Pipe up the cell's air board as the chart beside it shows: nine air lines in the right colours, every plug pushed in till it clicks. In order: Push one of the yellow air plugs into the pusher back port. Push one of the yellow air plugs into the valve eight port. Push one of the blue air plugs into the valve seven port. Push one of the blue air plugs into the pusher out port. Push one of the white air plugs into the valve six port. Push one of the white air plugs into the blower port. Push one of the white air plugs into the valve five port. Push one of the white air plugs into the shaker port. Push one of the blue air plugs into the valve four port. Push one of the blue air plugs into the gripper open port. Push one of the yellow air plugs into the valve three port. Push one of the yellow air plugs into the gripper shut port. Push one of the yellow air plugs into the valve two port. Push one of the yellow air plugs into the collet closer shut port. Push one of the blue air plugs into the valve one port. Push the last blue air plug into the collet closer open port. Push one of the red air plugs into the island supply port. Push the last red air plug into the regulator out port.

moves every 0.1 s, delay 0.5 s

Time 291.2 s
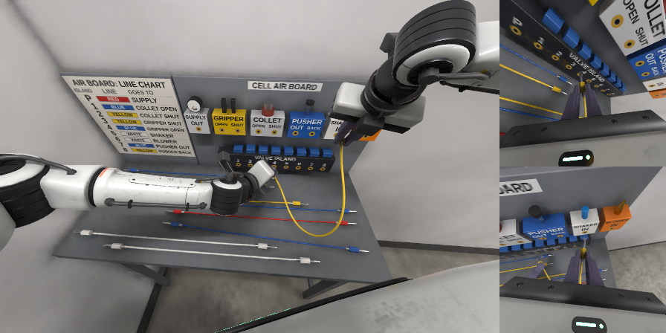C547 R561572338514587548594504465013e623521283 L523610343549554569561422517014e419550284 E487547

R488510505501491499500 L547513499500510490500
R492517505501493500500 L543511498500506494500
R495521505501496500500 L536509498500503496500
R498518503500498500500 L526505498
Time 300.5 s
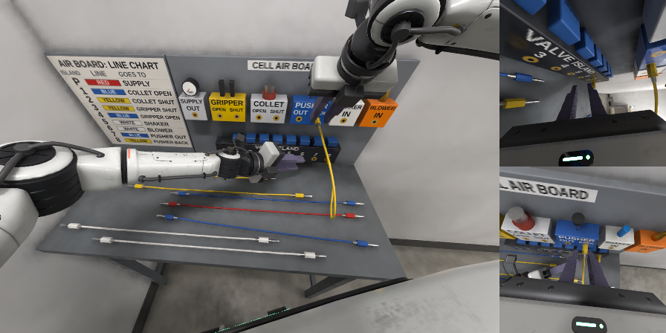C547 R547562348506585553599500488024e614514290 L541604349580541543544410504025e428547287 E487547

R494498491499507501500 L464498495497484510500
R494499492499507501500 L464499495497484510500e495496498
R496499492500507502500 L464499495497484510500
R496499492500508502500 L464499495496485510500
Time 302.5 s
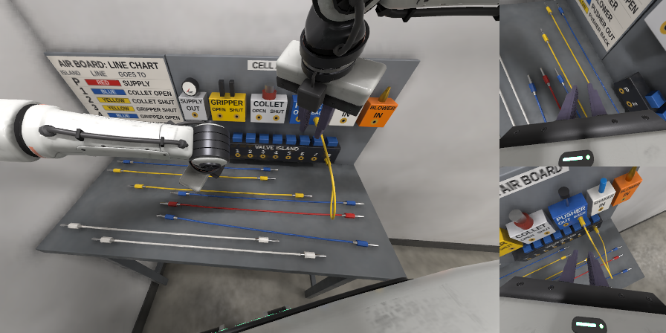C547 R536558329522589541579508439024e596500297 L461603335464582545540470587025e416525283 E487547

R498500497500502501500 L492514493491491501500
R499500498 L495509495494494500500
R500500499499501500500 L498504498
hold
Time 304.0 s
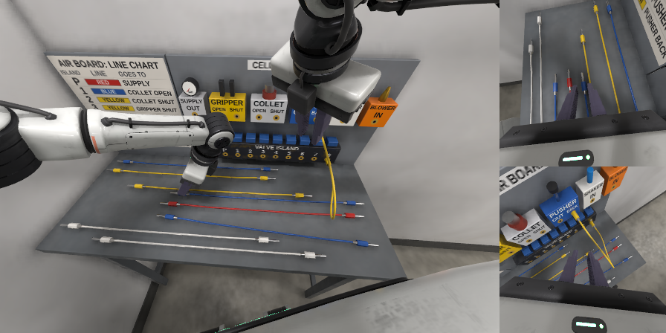C547 R534558325525589537569510429024e592496296 L449613329448585505508500600025e425532286 E487547

L493515499499497500500
L495514500
L497510498
L498504496
L499503495
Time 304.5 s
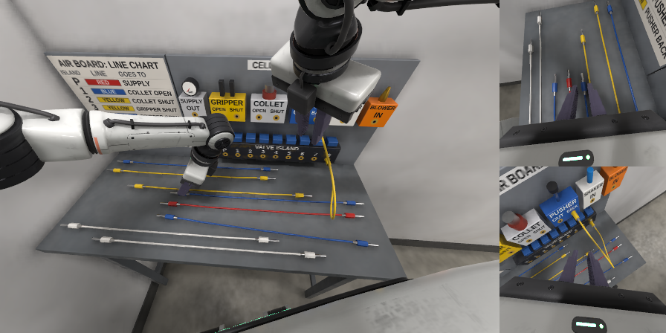C547 R534558325525589537569510429024e592496296 L448614329447585504507500600025e425532287 E487547

L500506497
L501506499
L501503500
hold
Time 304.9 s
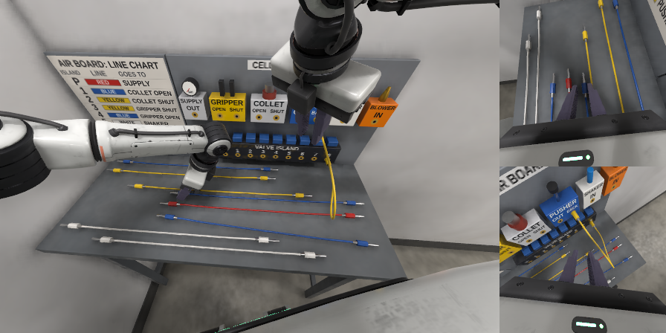C547 R534558325525589537569510429024e592496296 L446619328447585502505501600025e424536286 E487547

hold
L500502500500500500476
hold
hold
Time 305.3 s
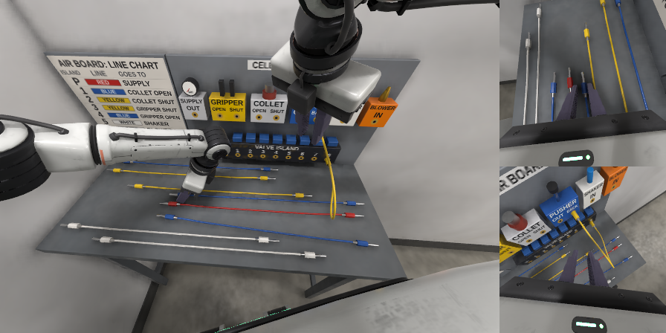C547 R534558325525589537569510429024e592496296 L446621327447585502505501600025e424537286 E487547

hold
hold
hold
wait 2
R493502501500501500500 L495499500
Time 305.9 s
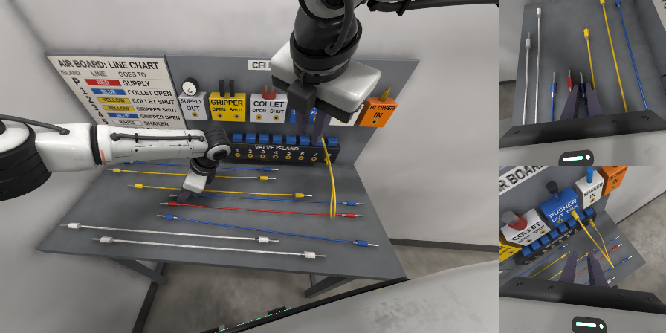C547 R534558325525589537569510429024e592496296 L446621327447584503505500600014e424537286 E487547

R486506501500503500500 L490496501
R483515501500507499500 L482490503e486488495
R485523501500512499500 L475486503
R490530500500515499500 L471484503501500500500
R496533499500517499500 L467483504
R499534499500517499500e479510511 L466483504501500500500
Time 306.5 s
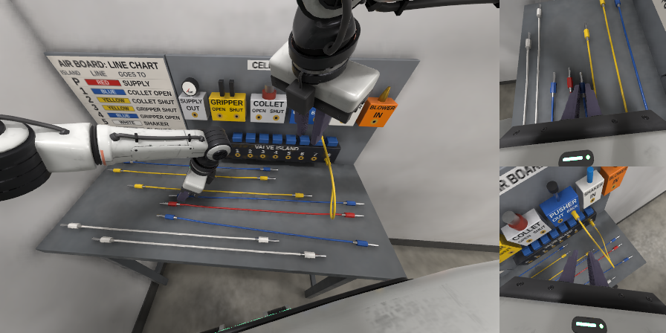C547 R533558325525590537569510428024e591496297 L445621327446584502505500600014e423537286 E487547

R499535499500517499500e480511511 L466483504501500500500
R499536499499517498500e480516512 L465484504502501500500
R500538499499517498500e481520512 L465484504502501500500
R501540499499517498500e482523512 L465484504502500500500
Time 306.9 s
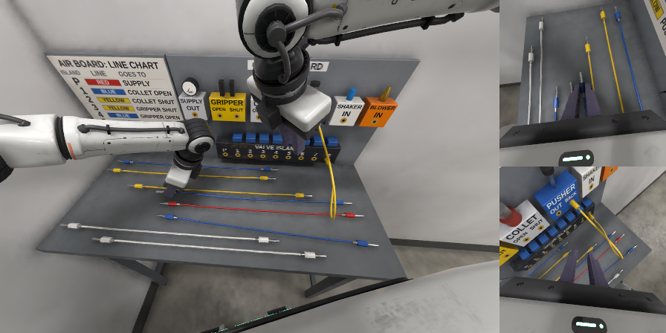C547 R527568325532589532556509418024e579497302 L435615328447585503505499600014e415532283 E487547

R501542499498517497500e482525511 L466484504502500500500
R501544499497517497500 L468486503
R502542499497515497500 L471488503501501501500
R502533499498511497500 L479491503
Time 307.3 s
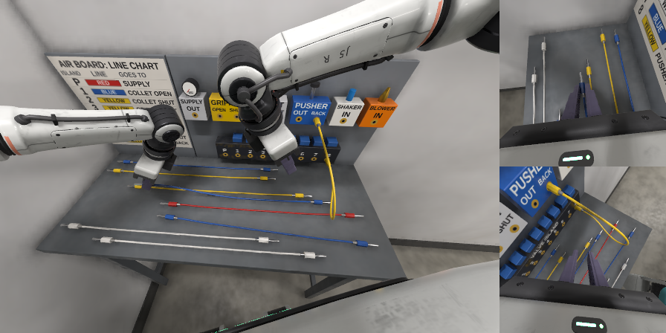C547 R526584325542588521532507406024e570503308 L420608330447585506506497600014e404527277 E487547

R501522500498507498500 L488494501501500500500
R500511500499503500500 L494496501
hold
L500500500
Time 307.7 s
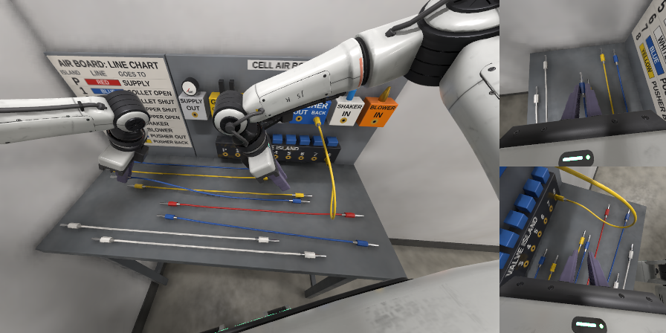C547 R527602324550586505506503400024e562514313 L405601332448585508507495600014e395523270 E487547

hold
hold
hold
hold
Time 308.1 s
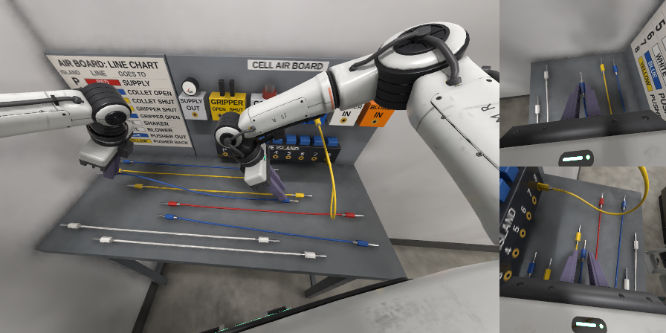C547 R527613324553585496494499400024e558522315 L398598333448585509507493600014e392523267 E487547

hold
L500500499
hold
L500500500
hold
R501504498500501500500
R503511495
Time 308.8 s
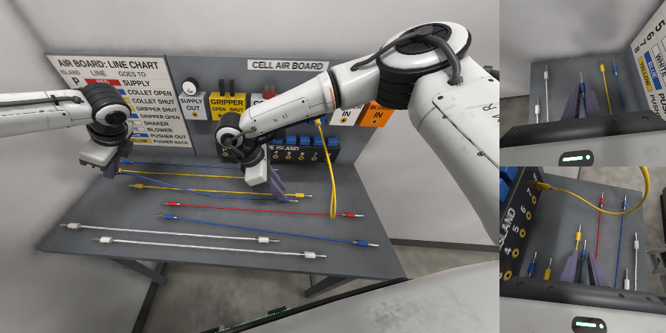C547 R527613324553585497494500400024e558522315 L398598333448585509507493600014e392523267 E487547

R504515495500501500500
R504514497
R503509499
R501504499
R500503498
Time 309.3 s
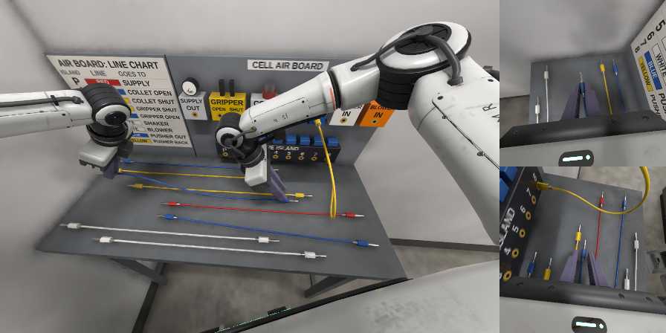C547 R527613324553585496493500400024e558522315 L398598333448585509507493600014e391523267 E487547

R499506499
R500506500
R500503500
hold
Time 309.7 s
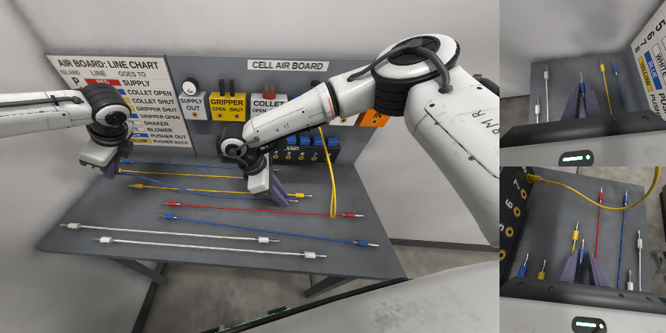C547 R529619322553585496492500400024e559525315 L398598333448585509507493600014e391523267 E487547

hold
R500502500500500500476
hold
hold
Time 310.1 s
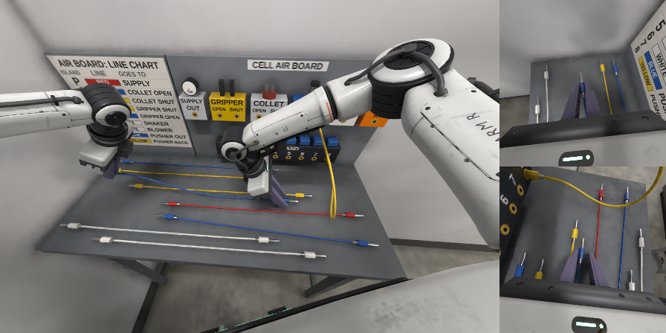C547 R529621322553585496493500400024e558526315 L398598333448585509507493600014e392523267 E487547

hold
hold
hold
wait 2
R500495501 L499502499e499497498
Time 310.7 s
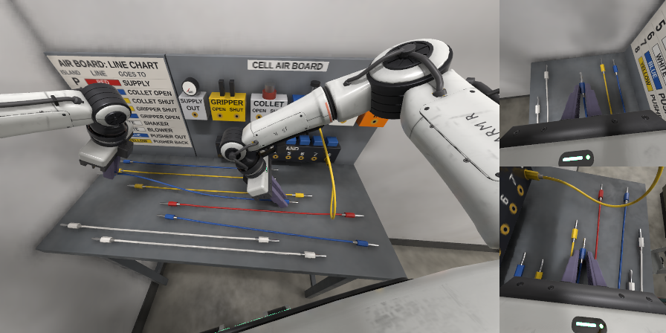C547 R529621322553585496493500400014e558527316 L398598333448585509507493600014e391523267 E487547

R498487501 L497504498501501500500
R495473500501497501500 L497504497501503500500
R494462500502493502500 L498503498502506500500
R496455501503488502500e509467492 L503499502503510499500
R497453501503485503500e513465490 L508496505504512499500
R498454501502483503500 L513494506505513499500
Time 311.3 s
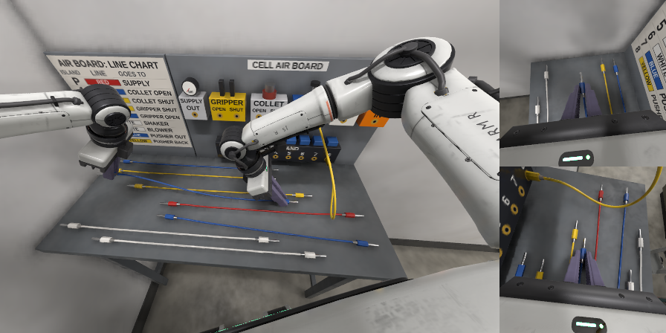C547 R529619322553585496493500400014e558526315 L398599332448585510507493599014e391522267 E487547

R499457501501483503500 L516493506506514498500
R500461501501482502500 L520492507506514497500
R500464501501482502500 L523492507506514497500
R500466501501482501500 L527492506507514497500
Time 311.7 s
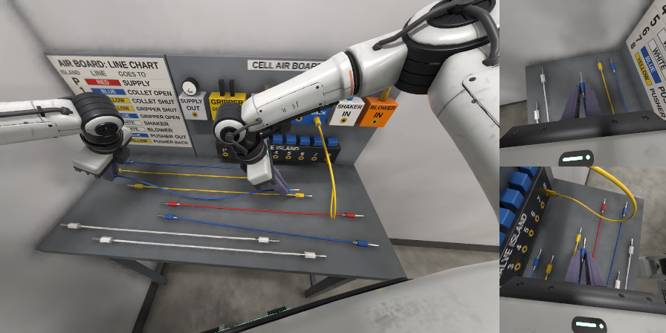C547 R526602322550587507507504400014e561516313 L398600332450584519519489598014e388522263 E487547

R501468502501482501500 L529492506507514496500e495497492
R502470502500483501500 L533493506508514495500e497497494
R502473503500483500500 L538494506508515494500
R502477505500483500500 L543497505508515494500
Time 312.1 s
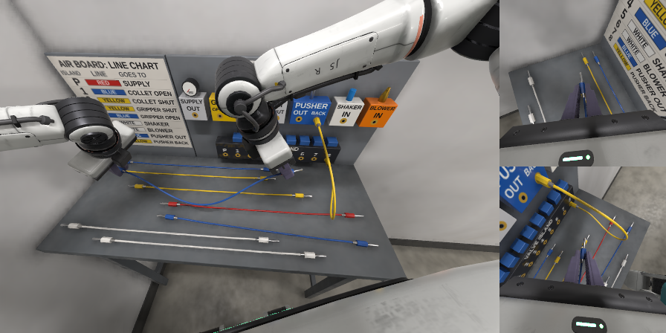C547 R526584323541588522533507406014e569504308 L406597335458583536538480590014e384521259 E487547

R503481506500485499500e517494491 L547499505508515493500
R504485506500486499500 L552501505508515492500
R504487507500487499500 L554502503508515491500e503509507
R504490508500488499500 L556503503508514490500e507510511
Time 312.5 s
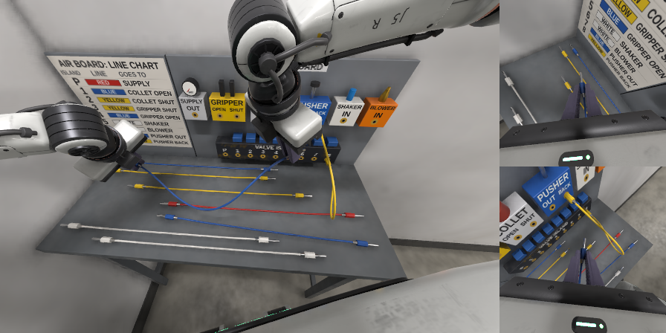C547 R526570323532589533558509419014e578498303 L420593338473580553555467577014e382520256 E487547

R504493508500488498500 L557504503507514490500e508514513
R505495509501489498500 L558505503506514490500e508518514
R505496509501490498500 L558506502506514490500e512521516
R505497509501491498500 L558506502506513489500e511521515
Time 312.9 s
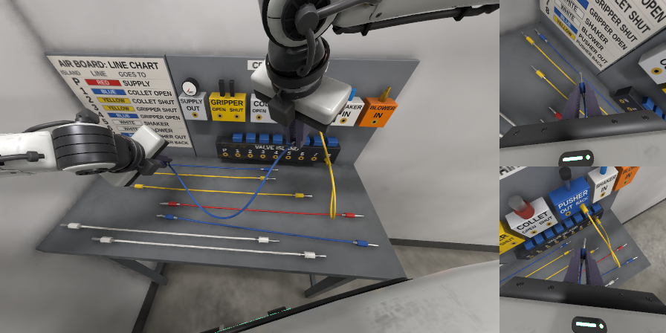C547 R528562326524589539575509435014e586496299 L442593340495575567566452558014e382524257 E487547

R504498509500491498500 L557507502505513489500
R505499509500491498500 L557507501504513489500
R505499509501491498500 L556507502504512489500e519527515
R505499509502491498500 L556507502504512489500e520526514
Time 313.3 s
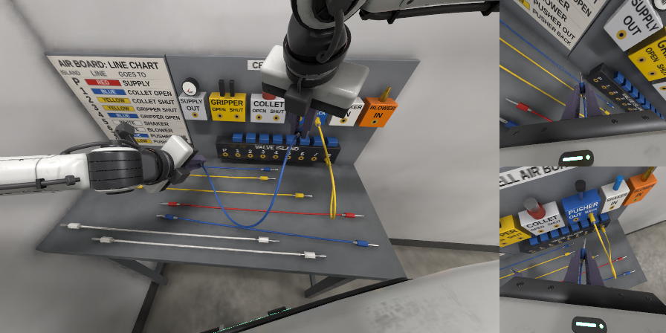C547 R530558330519588544586507449014e592497297 L467595341521566572568437538014e386530263 E487547

R505499509501492498500 L556507502503512489500
R505500509501492498500 L556507502502512489500
R505500509501491498500 L556507502502512489500
R505500508501491498500 L555508501501512489500e531527510
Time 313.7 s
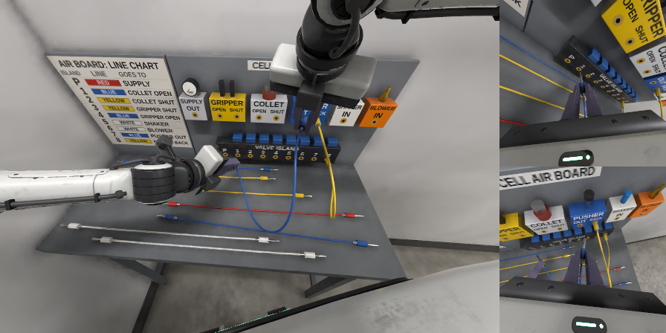C547 R532558334515587547592504462014e596499296 L493598341545556570562425521014e393540270 E487547

R505501508501492499500 L554509501501511489500e534525509
R504507509501492499500 L552510501501509490500e537527506
R503512508501492499500 L549512501500507492500e538527503
R502518506501494500500 L542511500500505495500e535522501
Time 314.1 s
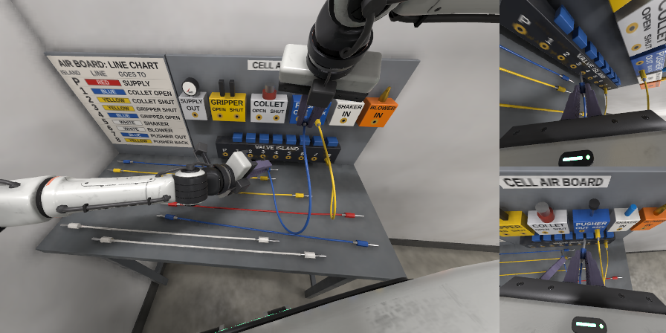C547 R534557338511586550597502475014e601502295 L518601342565544561552415507014e403552276 E487547

R502521504500496500500 L534509499500502497500
R501518503 L523505500
R500513502 L514503500
L506501500
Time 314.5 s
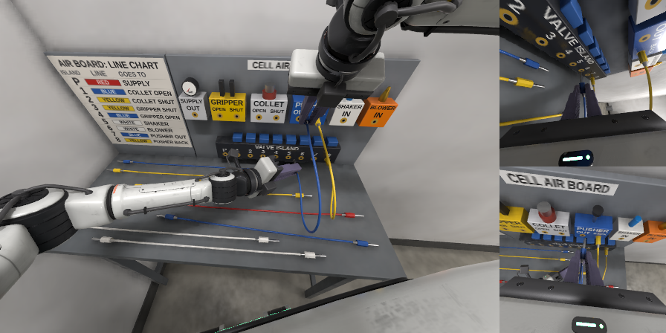C547 R536559341507585552599500488014e605505294 L542605342580532550538407498014e418564280 E487547

hold
hold
R499500500
hold
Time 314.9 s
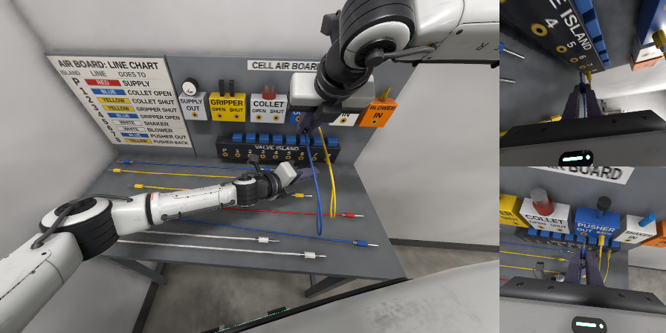C547 R537567343504585553600500493014e608510294 L556608342583529547534406497014e432572280 E487547

R500500500
hold
R499500501 L500499503
R497500505 L502496506499501500500
R497500508 L502496508
R499500507 L501498508
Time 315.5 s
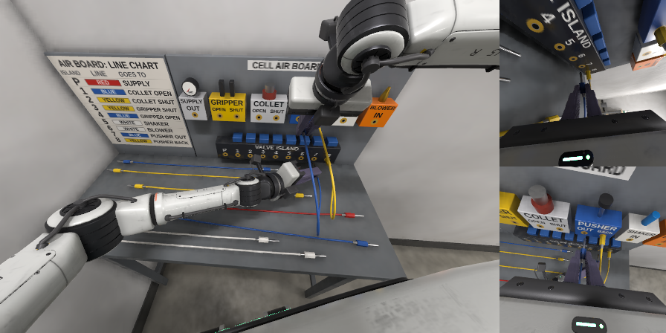C547 R537568343504585553600500493014e608510294 L557608342583529547534406497014e433572280 E487547

R501500507 L501499507
R501500509 L501500509
R501501508 L501500508
hold
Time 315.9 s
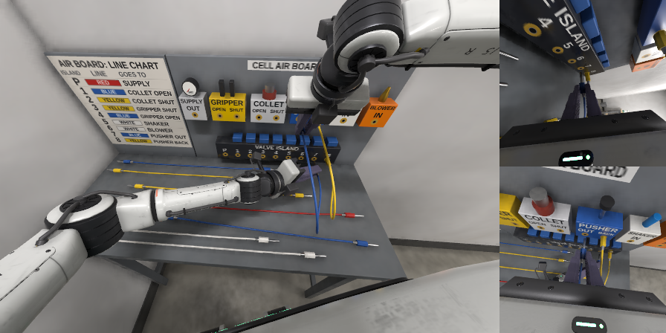C547 R536568345504585553600500492014e607510295 L557607343584529547534406498014e434571281 E487547

R500500501
hold
hold
R500500507 L500500507
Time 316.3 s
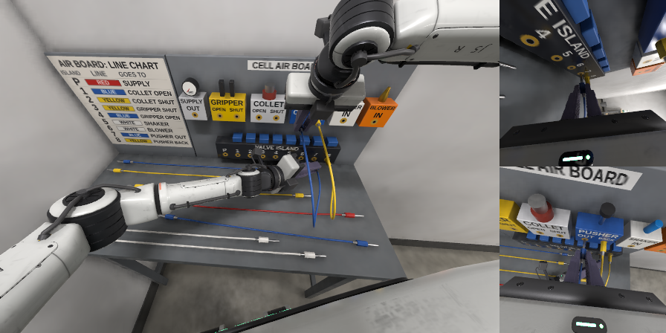C547 R536568348504585553600500492014e606511296 L558607347584529546534406498014e436568282 E487547

R501500514 L500501514
R501501518 L501501518
R501501520 L501501520
R501501520e499499501 L500500520
R501501516 L500500517
R501501513 L500500513
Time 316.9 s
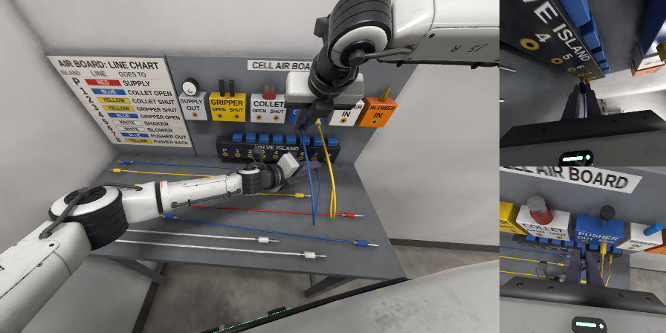C547 R536568350504585553600500492014e606511296 L558607349584529546534406498014e438567283 E487547

R501501512 L500500512
R500501506 L499500506
R500501499 L499500500
R500501498 L499500499
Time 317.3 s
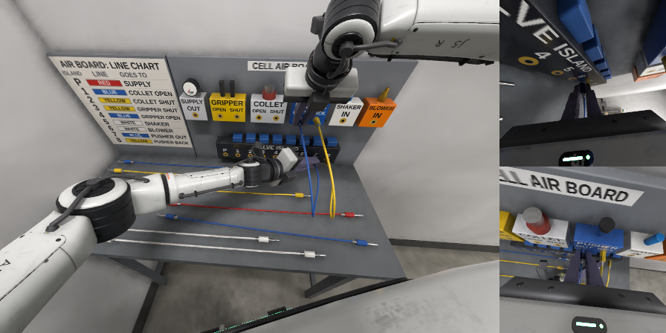C547 R537568355504586551600499492014e605511298 L558607354584530545534406498014e442563285 E487547

R500500498
hold
L498500500
R500500498500500500514 L498500500500499500515
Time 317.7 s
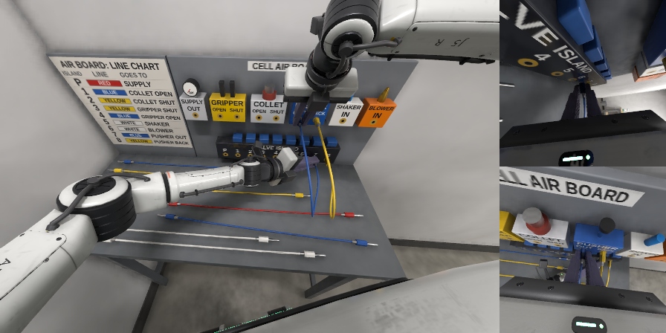C547 R536568355504586551600499493014e605511298 L558607354584530545534406498014e441563285 E487547

R500500498500500500511 L498500500500499500511
hold
hold
hold
hold
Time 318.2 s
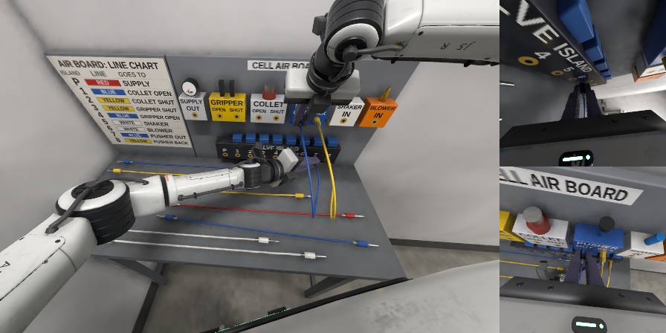C547 R536568354504585553600500493014e606511296 L558607353584529546534406498014e441565284 E487547

hold
hold
R499497498 L495498498500502500500
R500493496 L488497497499504500500
